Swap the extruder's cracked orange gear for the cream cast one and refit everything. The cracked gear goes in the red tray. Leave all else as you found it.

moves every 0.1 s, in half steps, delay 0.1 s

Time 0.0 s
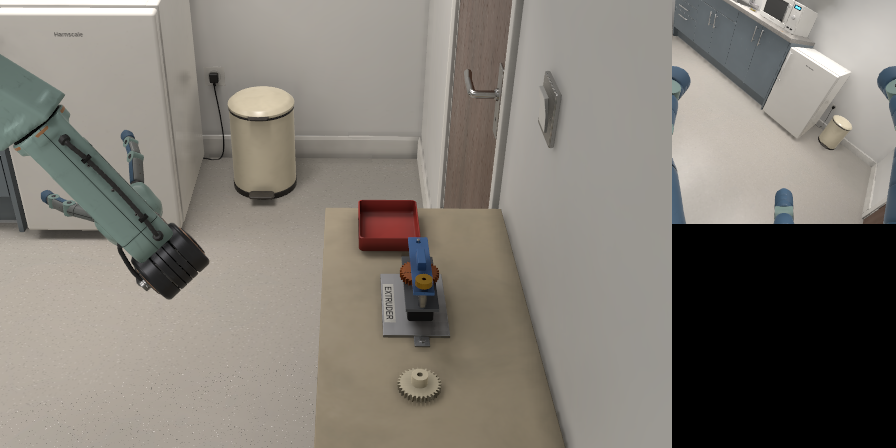C533 R413657527446507584584510553142t500418647i571541647m429541647e391588476

hold
B503502500
B512508500
B524517500
B533524500
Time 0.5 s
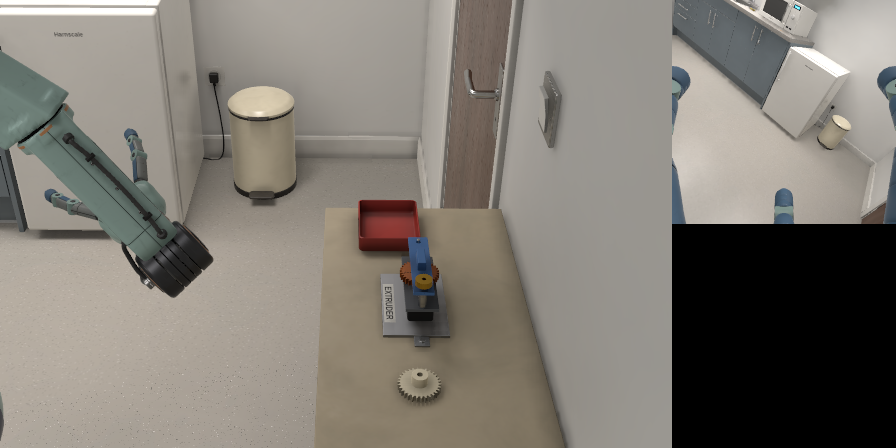C533 R416657528446507584584509553142t500418647i571541647m429541647e393588477

B540528500
B543530500
B542529499
B537526499
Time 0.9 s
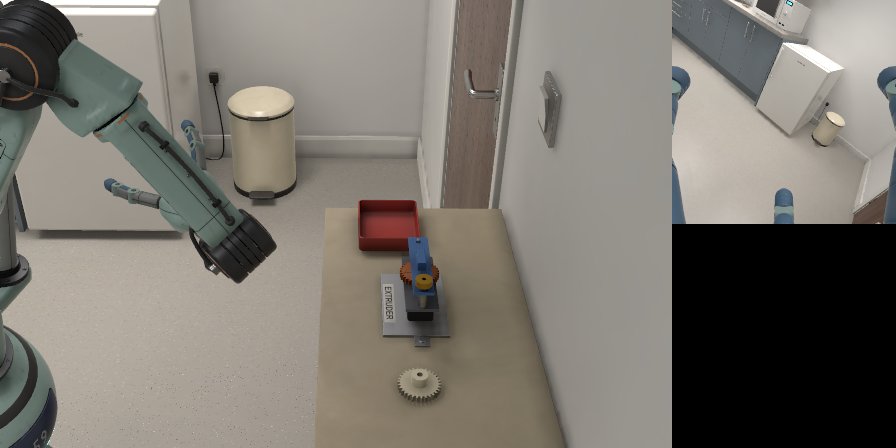C533 R437657537446507584584510553142t500418647i571541647m429541647e412588485

B530521500
B519514500
B508505500
hold
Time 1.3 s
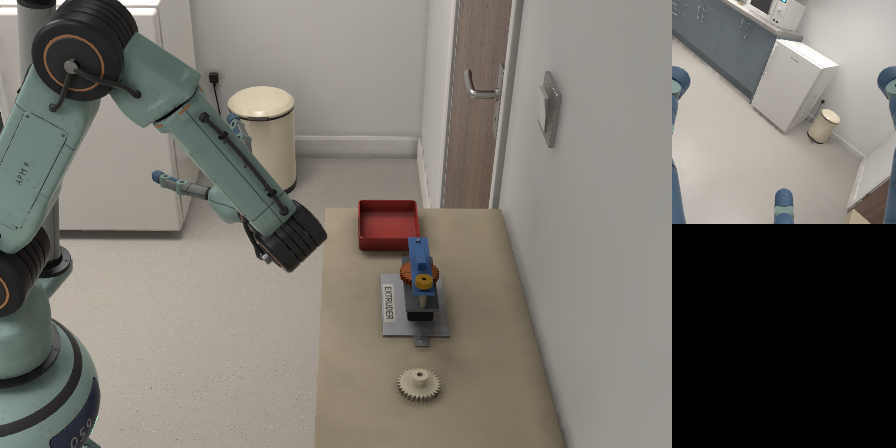C533 R451658542446507584584510553142t500418647i571541647m429541647e427588491

hold
hold
hold
hold
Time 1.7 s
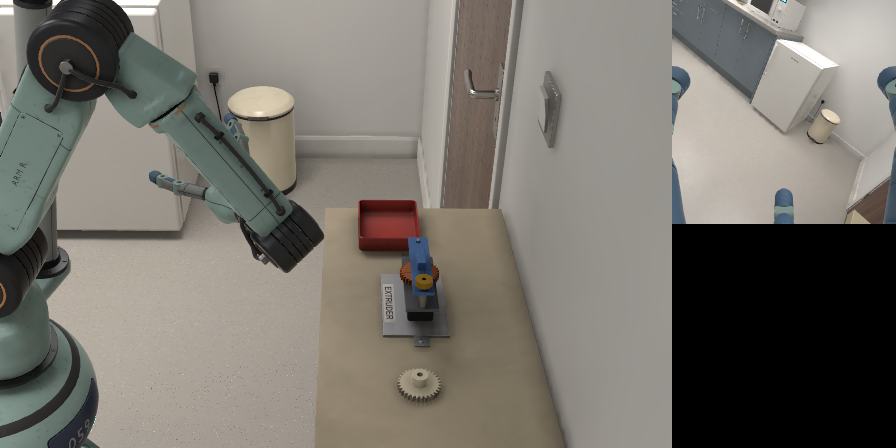C533 R450657542446507584584510553142t500418647i571541647m429541647e427588490

hold
R502500502496500498500t500502500i499499500m501499500
R505498509491500493500t500507502i490495503m510495503
R510498513485500488500t500504500i496498500m504498500
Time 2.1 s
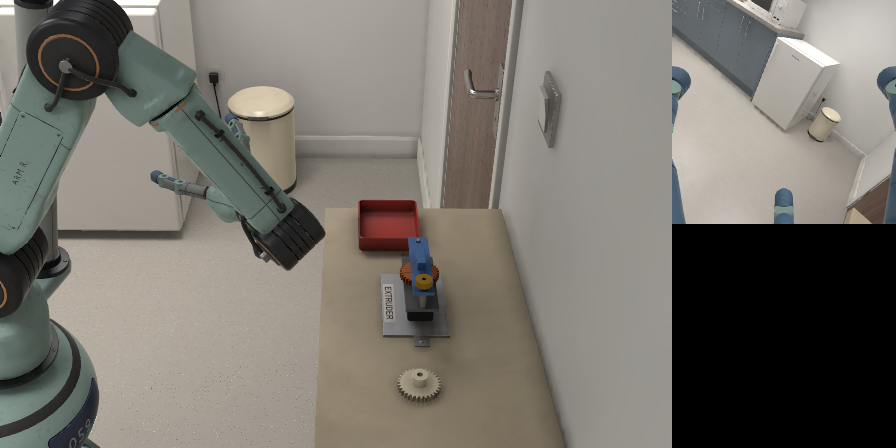C533 R450657542446509584584510553142t500419647i570540647m430540647e427588491

R514500516480502483500t500504499i497498499m503498499
R522504519471502476500t500502499i500500498m500500498
R532506518463502469500t500503499i498499499m502499499
R545512514458504463500t500503500i496498500m504498500
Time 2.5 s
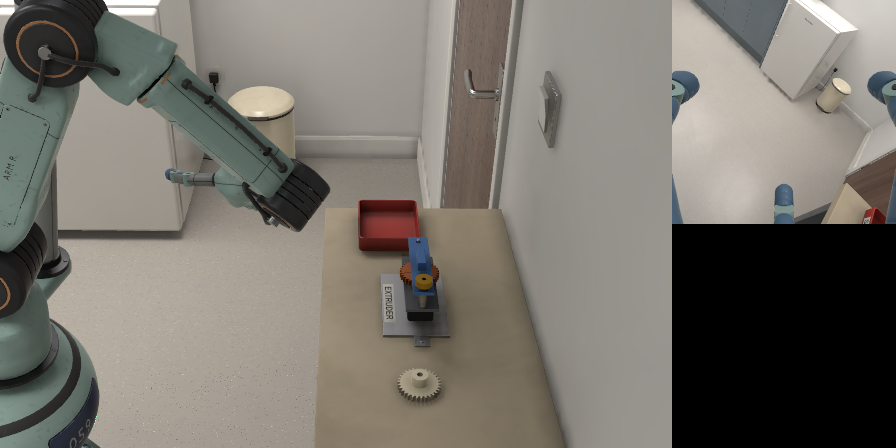C533 R454659546450533580586507551134t500425647i565537647m435537647e420584492

R555520509455506458500t500504500i496498500m504498500
R566522500455508456500t500504500i496498500m504498500
R575524493453508454500t500509500i496498500m504498500
R578524485455508452500i496498500m504498500
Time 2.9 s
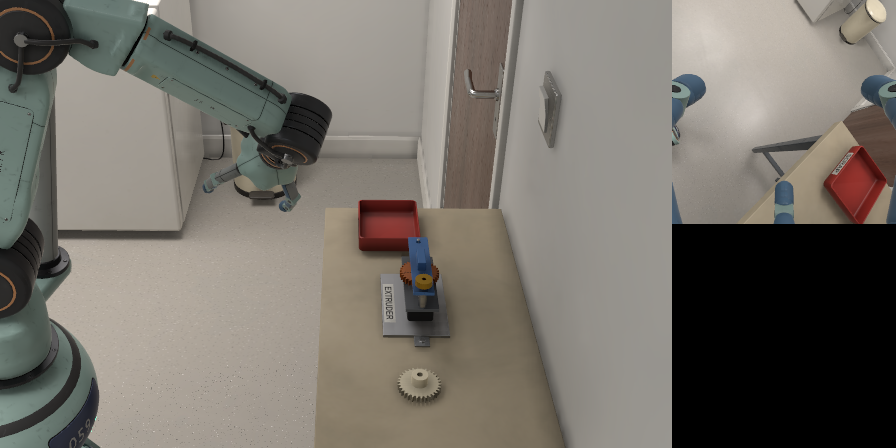C533 R468664546469570564588496547123t500430647i560535647m440535647e412581494

R585524480456508450500t500507500i496497500m504497500
R590520475458510450500t500505500i496497500m504497500
R590518473458510450500t500505500i496497500m504497500
R580514475463508453500t500505500i496498500m504498500
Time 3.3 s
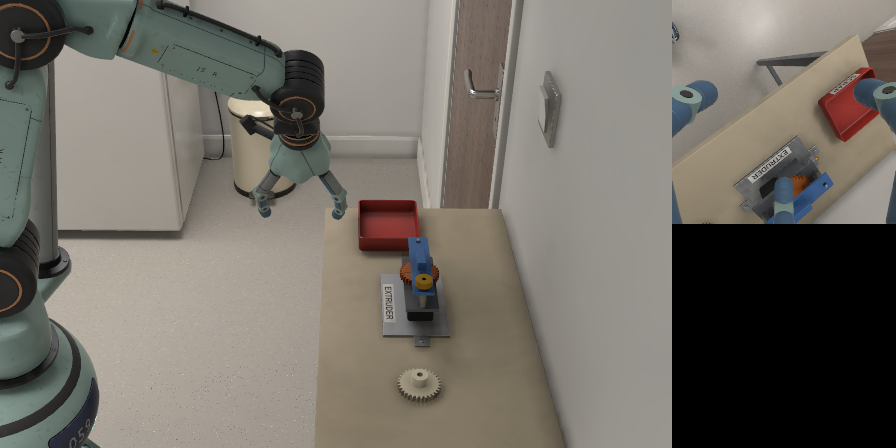C533 R488670541502592538586479546110t500439647i555532647m445532647e409580495

R569512476469506458500t500505500i496498500m504498500
R553510480474504465500t500505500i496498500m504498500
R542508485479504471500t500505500i496497500m504498500
R528504489486502480500t500505500i496497500m504497500
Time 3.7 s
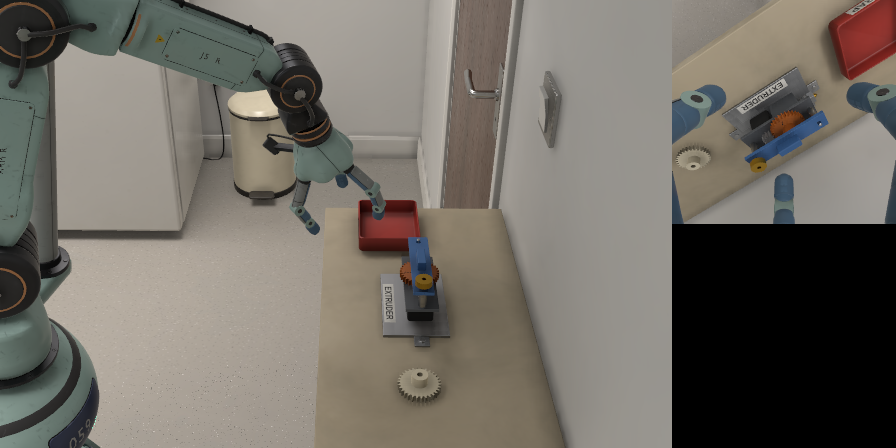C533 R503672535531594517580465549100t500445647i551530647m449529647e409580496

R515504492491502489500t500499500i496497500m504497500
Rt500499500i496498500m504497500
R502502498t500499500i496498500m504498500
Rt500502500
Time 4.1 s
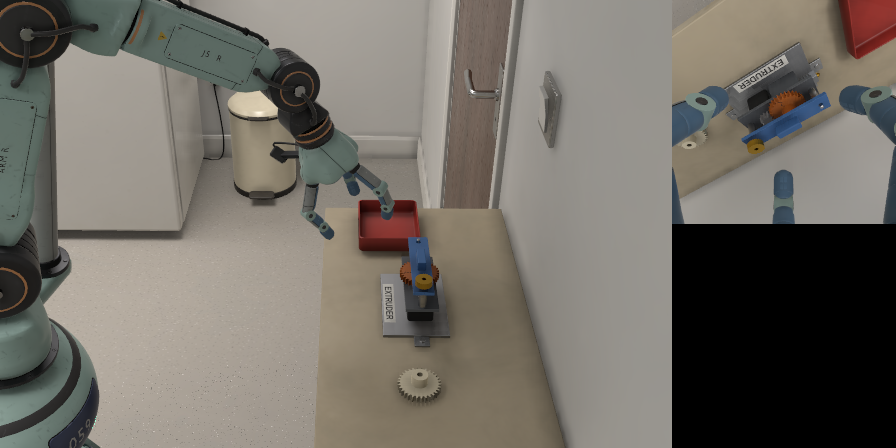C533 R506672534538592512578461550092t500446647i547527647m453526647e410580497

Rt500503500
Rt500508500i489494499m511494499
R502502498502508502500t500504500i497498500m503498500
R507502495507518505500t500509499i488493499m512493499
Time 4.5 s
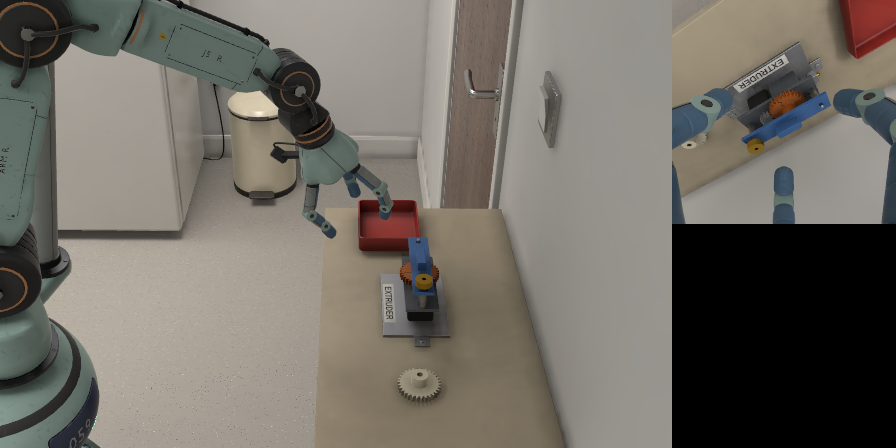C533 R507672534538592512578462549079t500451647i540523646m459523646e410580497

R515504490513534510500t500521495i476486493m524486493
R520506484516552514500t500504500i494497500m506497500
R526506481520566517500t500513498i487493497m513492497
R531506480524576519500t500496502i509505503m491505503
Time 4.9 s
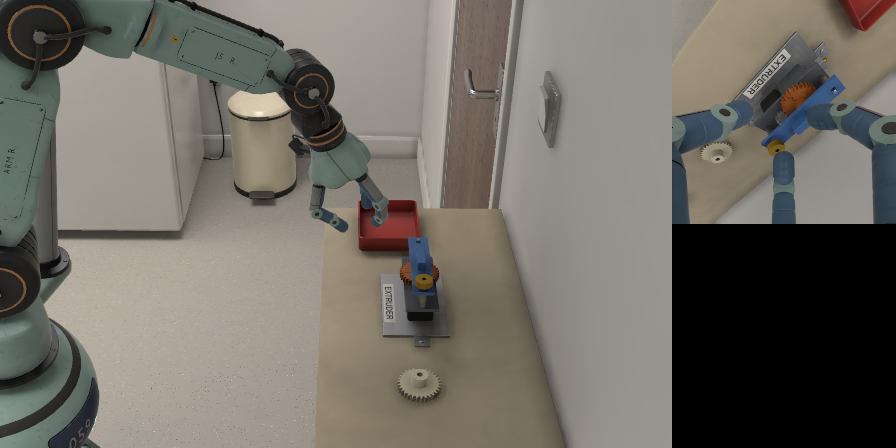C533 R510673531533594510592465518048t500464645i526515644m474515644e413581498

R531506480522578519500i507504502m493504502
R531506480520580519500t500498502i506503503m494504503
R531508478518582518500m499501501
R531508478518584518500t500504500i496498500m504498500
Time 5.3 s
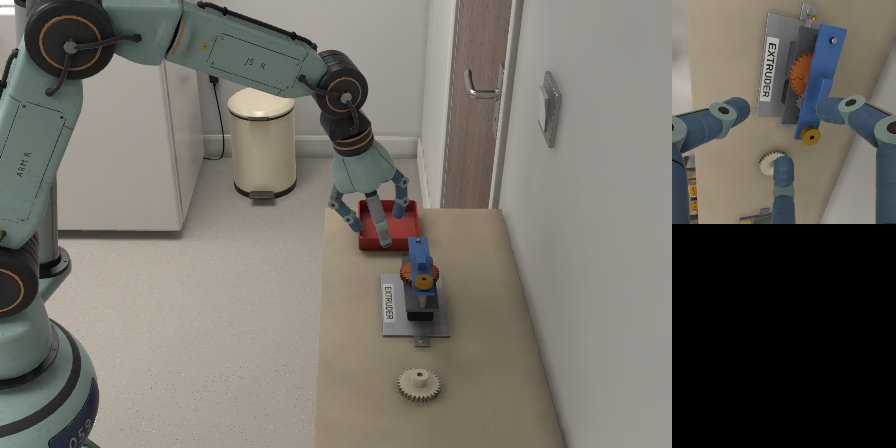C533 R517675527525597508589480458057t500463646i532518647m468518647e422585499

R531508478514582516500i496498499m504498499
R531508478512582516500t500511497i485491495m515491495
R531510480510584517500t500504500i496498500m504498500
R533514478508586517500t500503501i498499501m502499501
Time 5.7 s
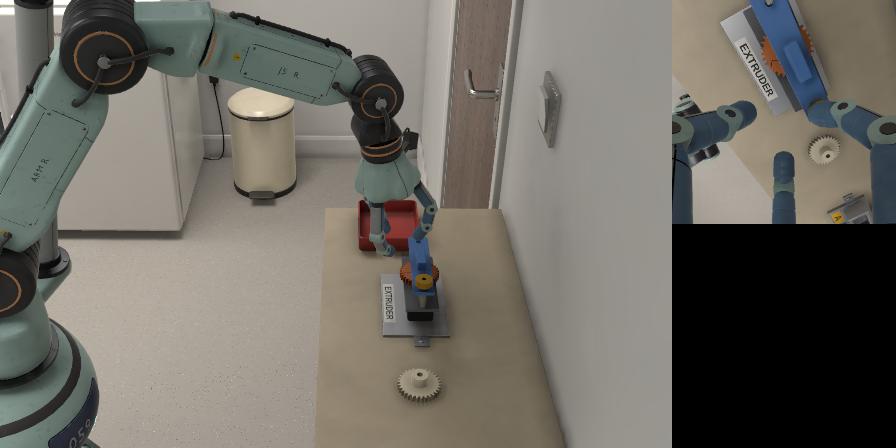C533 R523676522516599505547497412039t500471645i523513645m477513645e431590500

R533516478506584515500t500501500i499499500m501499500
R531518480504582515500t500510497i488493495m512493495
R526518481500574514500t500503499i496498499m503498499
R522516485499562512500t500506499i493496498m507496498
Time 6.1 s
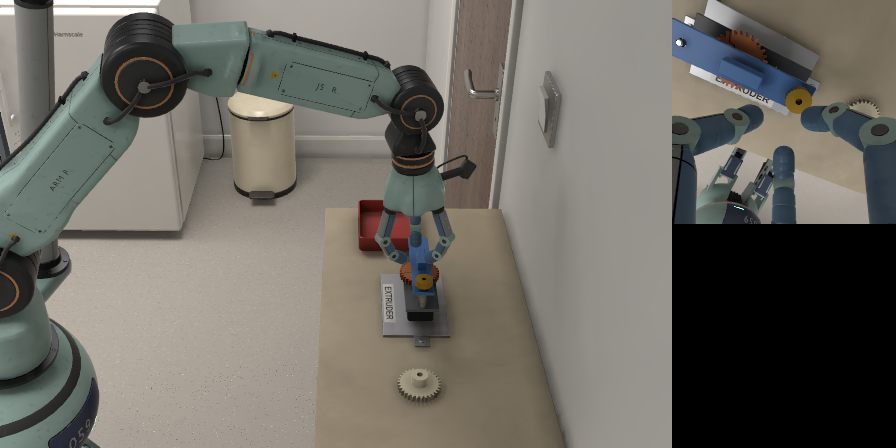C533 R530680517505600502487503401027t500476644i517510644m482510643e442598501

R515512490499544508500t500495503i508505504m492505504
R511508493500528504500
R504502497500514502500t500495502
hold
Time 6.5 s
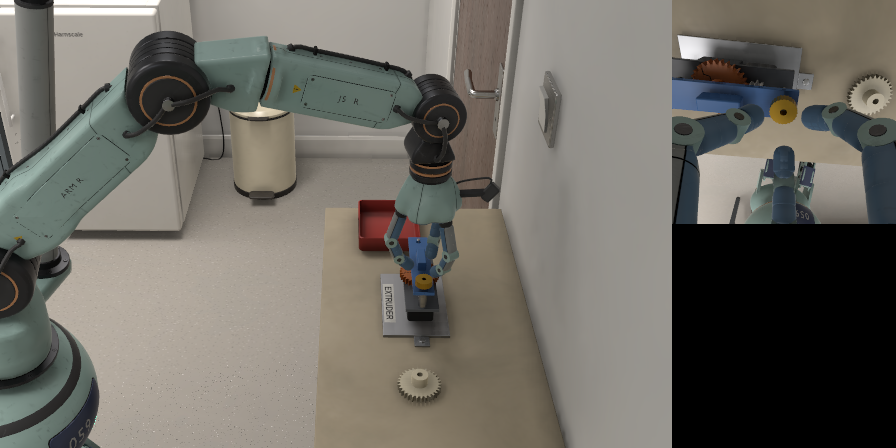C533 R533682515500600500458500409036t500473647i522513646m478513646e448604501

R500500500
Ri501500500
R500502500t500501500i500500499
R500508500
R500518502i499499500m501499500
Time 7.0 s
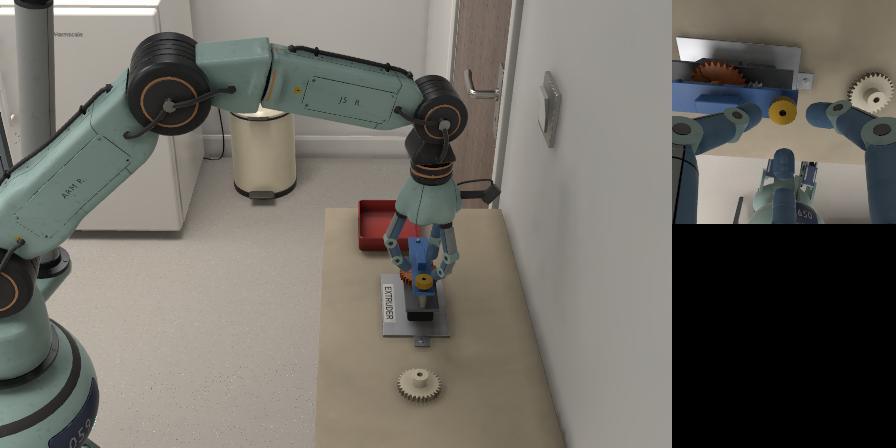C533 R533683515500600500457500410039t500473647i524514647m476514647e449604501

R500526502
R500530500t500501499i500500501
R500526500t500501500i499500500m501499500
R500520500
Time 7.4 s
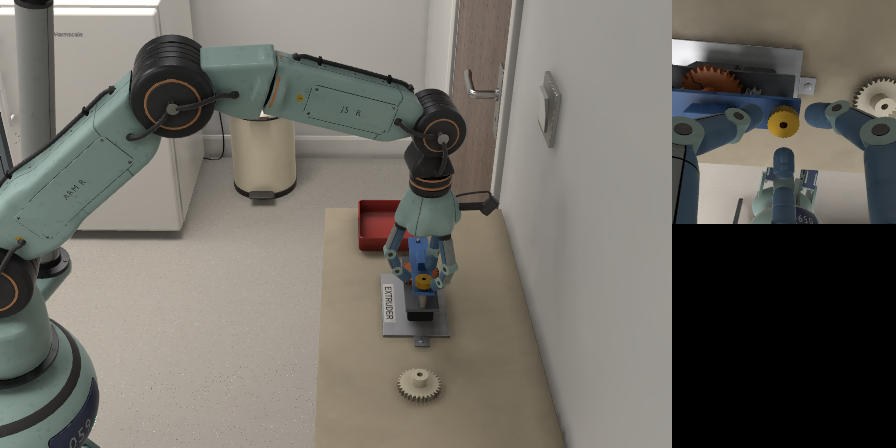C533 R533688515500600500457500410038t500474646i524513647m477513647e450605502

R498512500t500504499i494497498m506497498
R500504500t500501500i499499500m501500500
Rt500505498i493496497m507496497
Rt500504501i497498501m503498501
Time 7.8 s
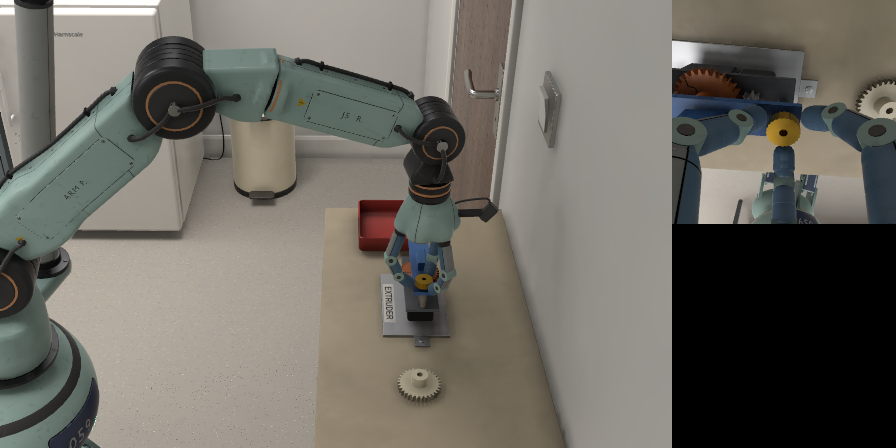C533 R533690515500600500457500410032t500476646i520512646m480512646e450606502

hold
Rt500503501i498499501m502499501
Rt500505500i496498500m504498500
R500502500t500501500i495497500m502499500
Rt500504498i496497498m504497498
Rt500509495i490494494m510494494
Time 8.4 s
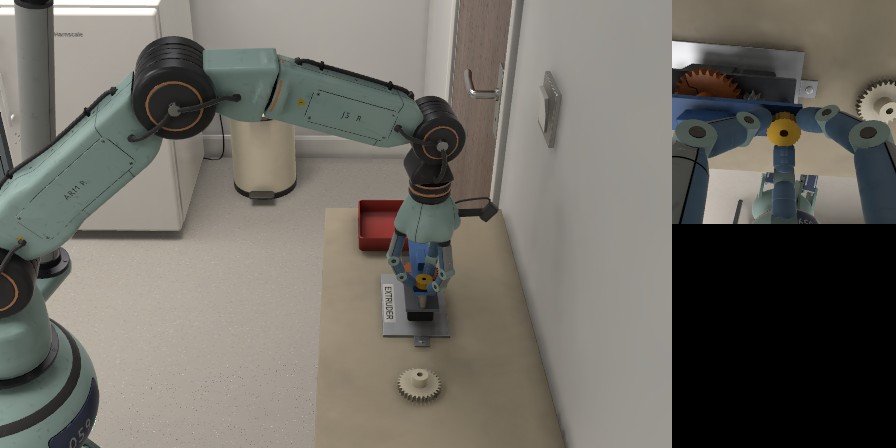C533 R533690515500600500457500410023t500480647i517510647m483510647e450606502

Rt500514493i484491490m516491490
Rt500512495i486493493m514492493
Ri486493493m513492493
Rt500511495
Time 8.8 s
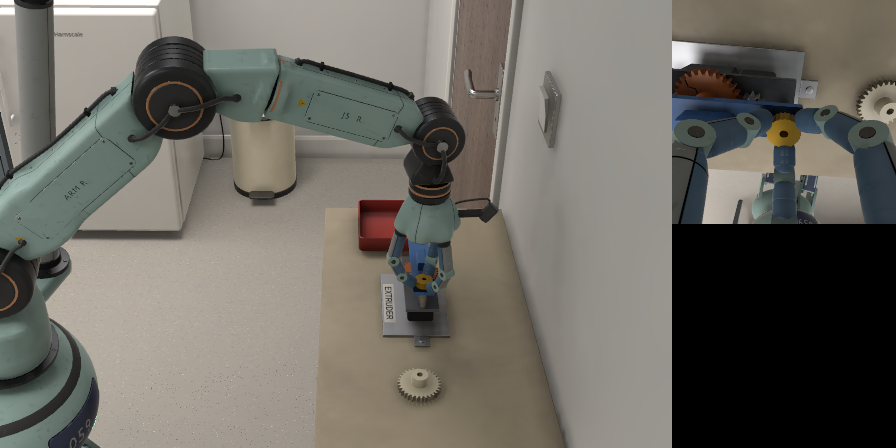C533 R533690515500600500457500410020t500482646i516509646m485509646e450606502

Rm513491493
Ri486492492m514491492
R500500500500494500500t500512494i485492492
R500500500500456500500m515491492
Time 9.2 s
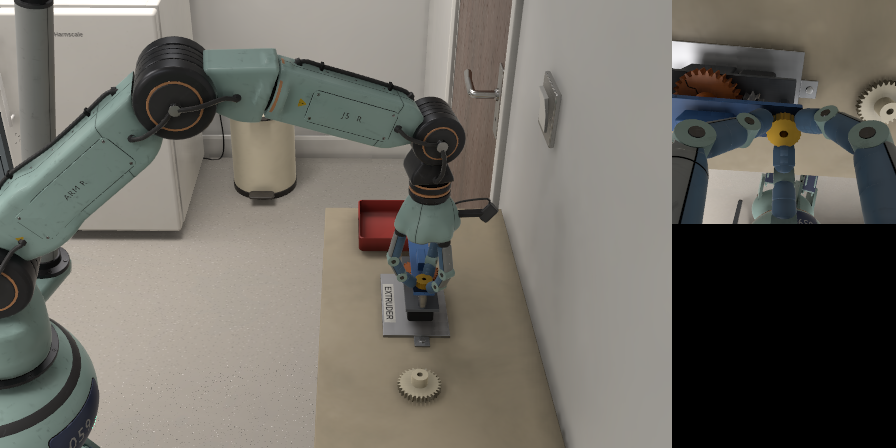C533 R533690515500600500458500409020t500482646i516509646m484509646e450606502

R500500500498418500500
R500498500498402500500i486490492
R500498500500398500500
R498500500500398500500
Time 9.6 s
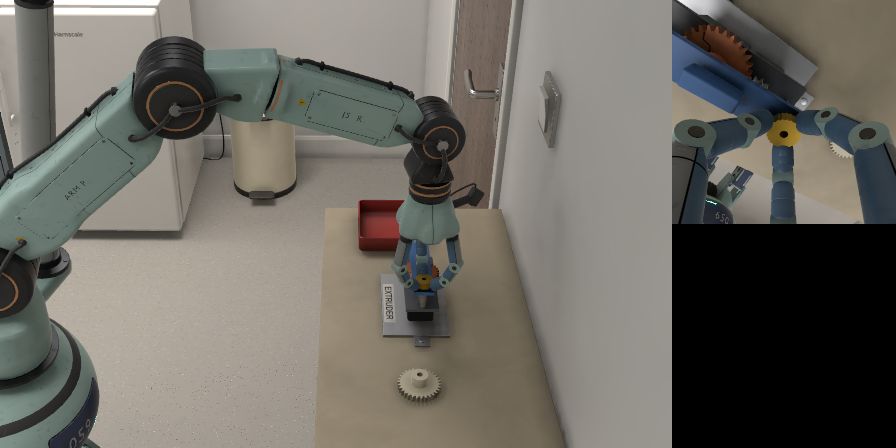C533 R533690515500600500517500402020t500482646i515510646m484508646e450606502

R498500500500396500500
R500500500500396500500
R500500498500398500500
R500498498500396500500i486489492m517493492
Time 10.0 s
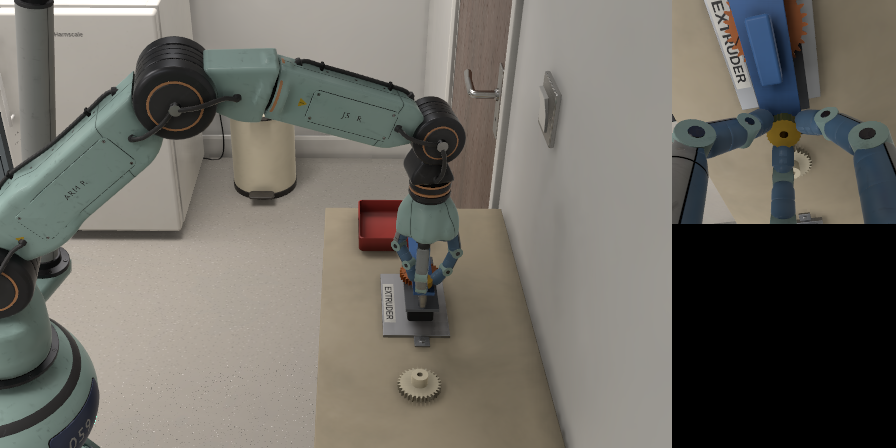C533 R533690515500600500582500442020t500482646i515510646m484508646e450606502

R500498500500396500500
R500500500500398500500
R500500500498396500500
R500500500498396500500
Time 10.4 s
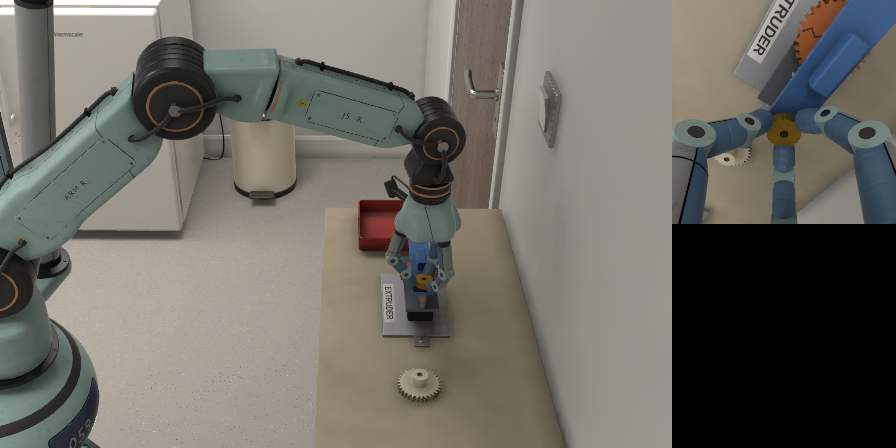C533 R533690515500600500599500517020t500482646i516509646m485509646e450606502

R500500500500396500500
R500500500500398500500
R500500500500398500500
R500500500500398500500
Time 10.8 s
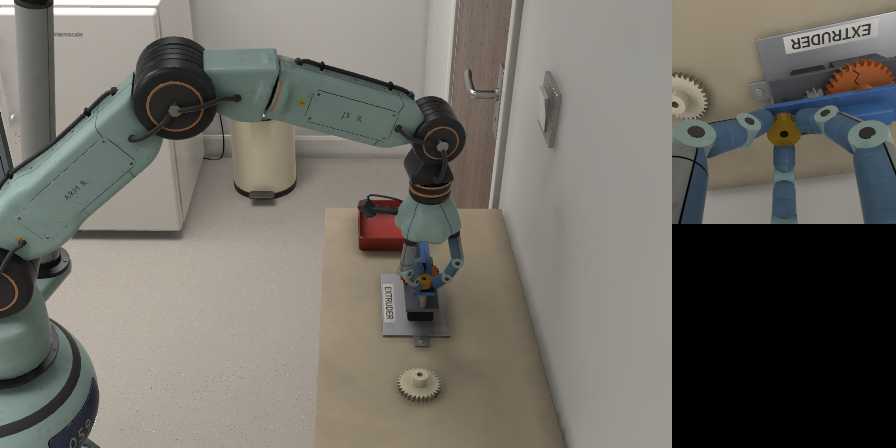C533 R533690515500600500558500581020t500482646i516509646m485509646e450606502

R500500500498396500500
R500500500498398500500
R500500500500396500500
R500500498500396500500
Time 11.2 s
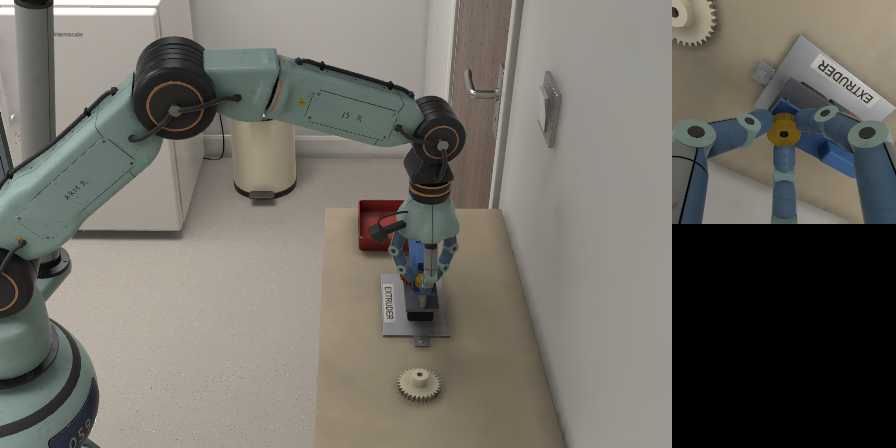C533 R533690515500600500484500599020t500482646i516509646m485509646e450606502

R500500500500394500500
R500500500500398500500i485490491m516491491
R500500500500396500500t500509497i488492494m512493494
R500500500498396498500t500503499i496497498m504498498
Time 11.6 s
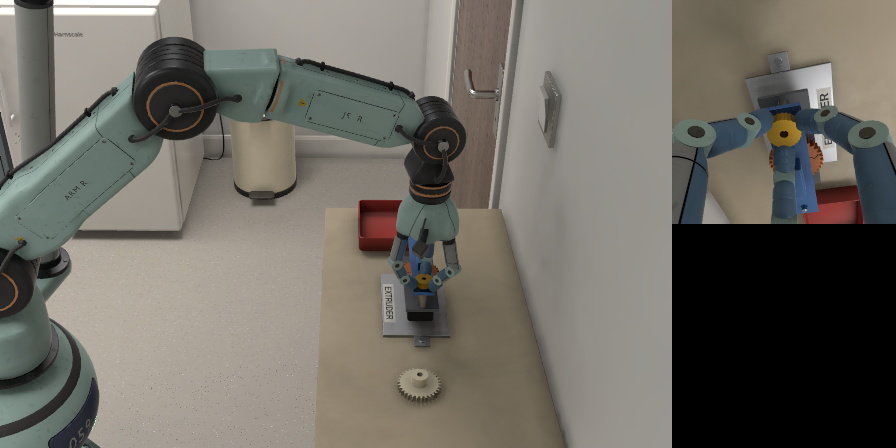C533 R533690515500600500419500559020t500482646i515509646m485509646e450606502

R500500500498410498500t500499500i501500500m499501500
R500500500500486500500t500497499i503501500m498502500
R500500500500566500500t500496500i504502500m497503500
R500500500500604500500t500497500
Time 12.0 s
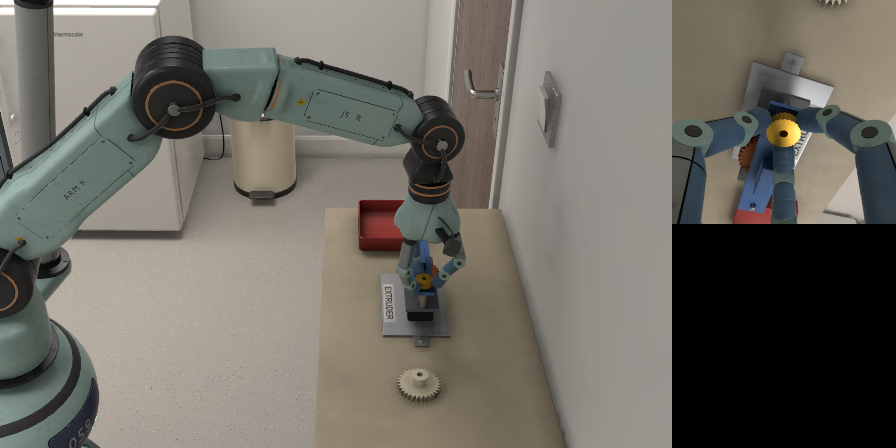C533 R533690515500600500405500530025t500479646i518510646m482510646e450606502

R500500500502608500500
R500500500502610500500t500499500i502501500m498501500
R500500500500610500500t500499500
R500500500500610500500t500499500
